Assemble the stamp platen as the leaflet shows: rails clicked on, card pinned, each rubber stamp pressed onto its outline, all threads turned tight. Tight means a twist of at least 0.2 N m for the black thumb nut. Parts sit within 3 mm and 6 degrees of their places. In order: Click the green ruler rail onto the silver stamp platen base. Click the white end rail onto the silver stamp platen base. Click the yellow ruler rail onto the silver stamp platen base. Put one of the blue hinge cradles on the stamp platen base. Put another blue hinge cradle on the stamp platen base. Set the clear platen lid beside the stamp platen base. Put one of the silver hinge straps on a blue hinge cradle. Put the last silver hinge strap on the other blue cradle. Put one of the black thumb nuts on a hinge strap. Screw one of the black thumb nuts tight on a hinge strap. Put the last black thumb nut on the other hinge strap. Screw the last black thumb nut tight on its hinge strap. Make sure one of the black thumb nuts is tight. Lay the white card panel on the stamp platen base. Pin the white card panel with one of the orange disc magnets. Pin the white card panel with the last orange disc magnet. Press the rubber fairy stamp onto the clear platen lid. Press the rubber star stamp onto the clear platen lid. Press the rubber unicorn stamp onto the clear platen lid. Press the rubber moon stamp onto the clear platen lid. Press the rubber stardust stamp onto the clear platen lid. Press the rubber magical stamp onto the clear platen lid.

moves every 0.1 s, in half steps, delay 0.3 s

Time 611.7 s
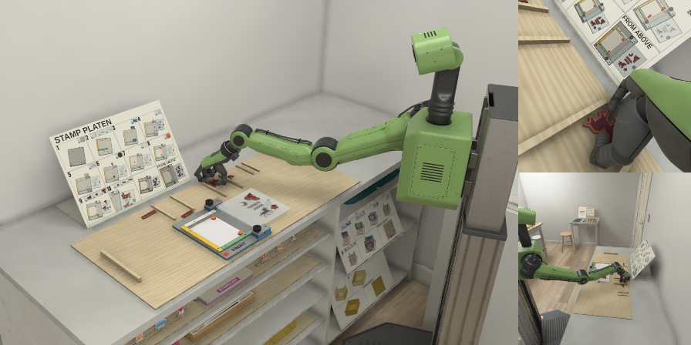C530 R462770700500600500403500524020t516522606i517571607m506544566r490542559e556727678

R500466500e498464501
R500460500e500460500
R501452502e498456501
R501446502e499456502
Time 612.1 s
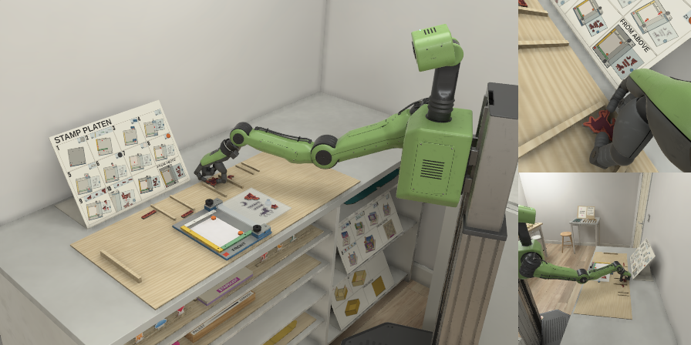C530 R462767700500600500403500524020t517522606i517571608m506544567r490542560e556722678

R501448502e498456501
R500454500e500456500
R500456500e500456500
R500456500e500456500
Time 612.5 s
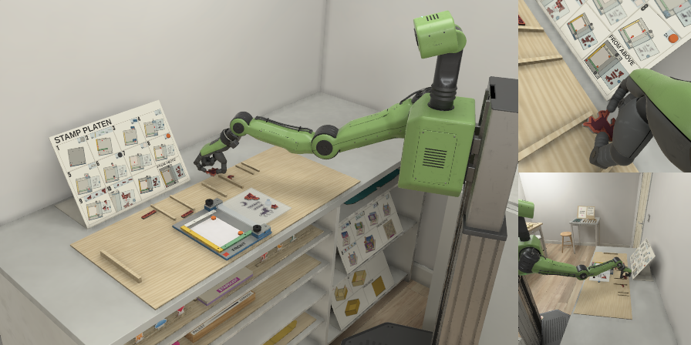C530 R462756700500600500403500524020t517522606i517571608m506544567r490542560e556713678

R499456498e500456500
R499456498e500456500
R499456498e500456500
R500458500e500456500
